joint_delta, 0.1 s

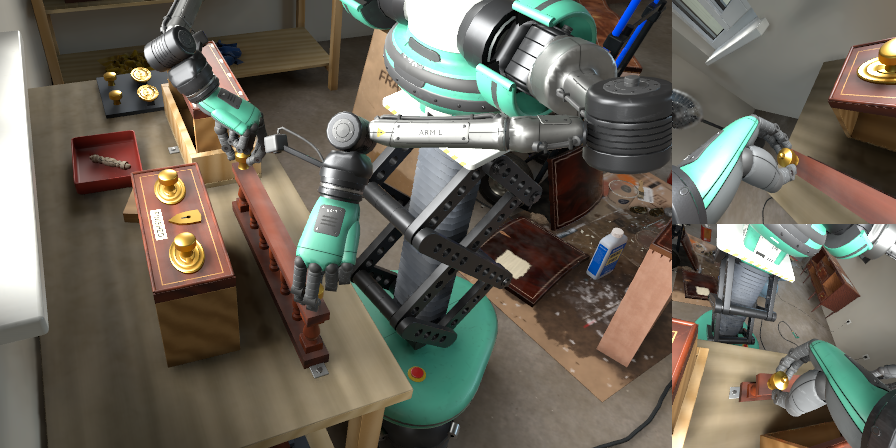R joints 109 31 -108 85 138 -81 -96, 446 -59 143, 1 -1 -100, -78 62 -1, 21, tips 15 29 124, 24 66 126, 6 63 124, -10 43 56, -22 42 50. L joints 126 60 -125 118 61 -80 102, 508 282 142, 0 0 -100, -75 -66 0, 21, tips 16 -29 124, 23 -66 124, 6 -66 124, -10 -42 56, -22 -42 51. Torso joints 235. Camera 839 774 773, -45 -61 -65, -83 55 6

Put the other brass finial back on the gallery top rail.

R535603465626475700747485t502520494i499489497m500494497r500499500l501499500 L491621518531483674179486t501483495i499508498m500509496r500500500l500500500
